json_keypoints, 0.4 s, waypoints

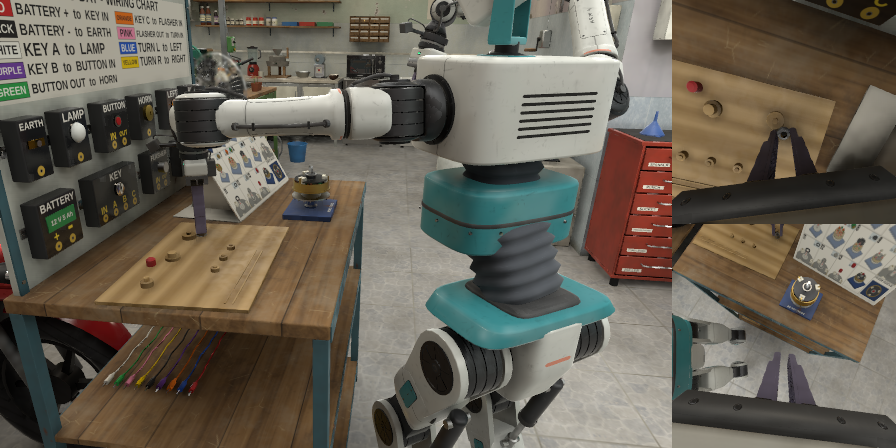R 422 -26 1089, 7 29 -96, 97 -23 0, 14. L 456 510 852, 0 0 -100, 99 -12 0, 22. Base. Camera -633 664 1264, 85 -40 -36, -42 -91 1
{"right": {"points": [413.3, -60.5, 1203.8, 405.7, -22.3, 1089.0, 438.4, -30.2, 1089.2]}, "left": {"points": [455.6, 509.9, 971.7, 476.5, 507.2, 851.7, 434.7, 512.4, 851.7]}, "base": [0.0, 0.0, 0.000]}

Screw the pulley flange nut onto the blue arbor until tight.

{"right": {"points": [413.2, -60.5, 1203.7, 405.5, -22.4, 1089.0, 438.2, -30.2, 1089.1]}, "left": {"points": [455.7, 510.0, 963.2, 470.2, 508.1, 843.2, 441.3, 511.6, 843.2]}}
